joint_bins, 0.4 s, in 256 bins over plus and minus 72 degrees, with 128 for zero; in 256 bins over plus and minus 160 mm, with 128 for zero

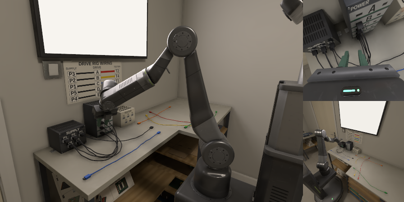R joints -27 28 93 -33 41 67, 601 130 123, 48 -15 -86, -31 -95 0, 29. Torso joints 330. Base. Camera -85 652 459, 56 -79 -25, -81 -59 2

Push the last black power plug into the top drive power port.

141 122 139 121 137 158 67 128 128 128 128
